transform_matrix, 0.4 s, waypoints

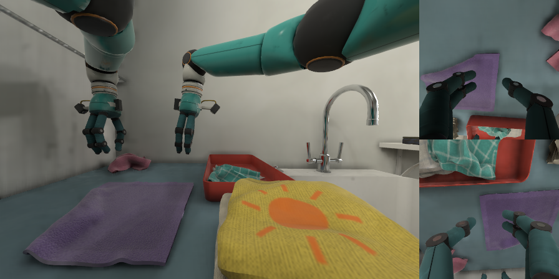R 597 43 119, -1 11 -99, -100 8 2, 46, tips 0 -32 146, 12 31 146, -12 31 147. L 609 260 119, -3 -9 -100, 100 -8 -3, 45, tips 0 32 145, 12 -31 146, -12 -30 146. Base. Head -3 3. Camera 194 -4 160, 100 -5 -5, -5 -100 0
right matrix: -0.081 -0.997 -0.014 0.597 -0.990 0.079 0.115 0.043 -0.113 0.023 -0.993 0.119; gripper: 0.046; thumb: 0.000 -0.032 0.146; index: 0.012 0.031 0.146; middle: -0.012 0.031 0.147
left matrix: 0.075 0.997 -0.034 0.609 0.993 -0.078 -0.090 0.260 -0.093 -0.027 -0.995 0.119; gripper: 0.045; thumb: 0.000 0.032 0.145; index: 0.012 -0.031 0.146; middle: -0.012 -0.030 0.146
base: 0.000 0.000 0.000
head: -0.051 0.050

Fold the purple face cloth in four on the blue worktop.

right matrix: -0.085 -0.994 -0.063 0.606 -0.992 0.079 0.101 0.049 -0.095 0.071 -0.993 0.020; index: 0.012 0.031 0.147
left matrix: 0.081 0.994 -0.068 0.615 0.995 -0.084 -0.046 0.258 -0.052 -0.064 -0.997 0.019; gripper: 0.046; middle: -0.012 -0.030 0.147
head: -0.049 0.051
